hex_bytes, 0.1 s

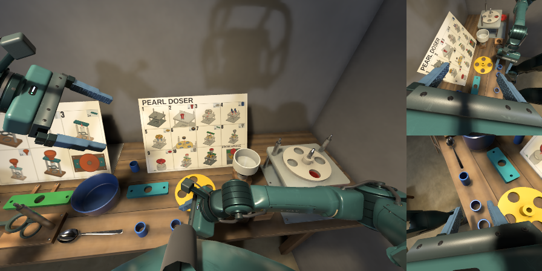R -63 495 191, -65 76 7, 12 1 99, 58. L -210 207 275, 66 67 34, 15 32 -93, 110. Base. Camera 578, 0 67 74, 100 0 0

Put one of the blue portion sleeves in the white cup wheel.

7F180A861800800800877800800800800800800000800800800
